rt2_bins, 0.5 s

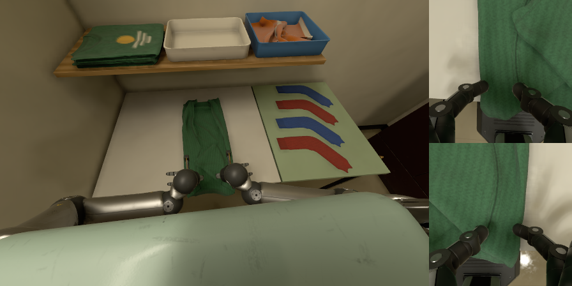R 356 -99 811, 35 -2 -94, 8 -99 6, 29, tips 0 -24 145, 23 97 134, 0 23 146, -23 103 129. L 353 79 811, 36 5 -93, -4 -100 -7, 28, tips 0 24 145, 23 -103 129, 0 -22 147, -23 -97 134. Base. Head -6 59. Camera 121 -8 1496, 51 -6 -86, -11 -99 0

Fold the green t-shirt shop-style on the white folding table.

0 174 129 155 128 117 124 194 128 128 128 128 128 128 128 128 128 128 128 128 173 130 154 130 118 132 195 128 128 128 128 128 128 128 128 128 128 129 129 128 128 128 128 128
